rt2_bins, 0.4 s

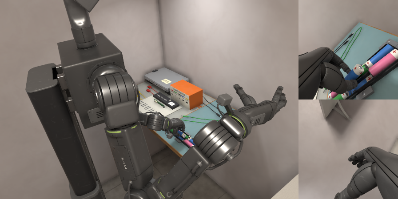R 394 -367 502, 61 78 13, 79 -60 -9, 81, tips 13 -10 103, 18 89 104, 3 90 105, -11 90 102, -24 88 86. L 391 61 43, 24 11 -96, -95 -20 -26, 6, tips 12 -27 105, 13 -52 106, 6 -38 53, -9 -35 47, -18 -35 43. Base. Camera -10 -726 805, 27 81 -52, 92 -38 -12

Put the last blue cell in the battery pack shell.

0 128 128 128 128 128 128 0 128 128 128 128 128 128 128 128 128 128 128 128 128 128 128 128 128 118 128 128 128 255 128 128 128 128 128 128 128 128 128 128 128 128 128 128 128 128 128 128
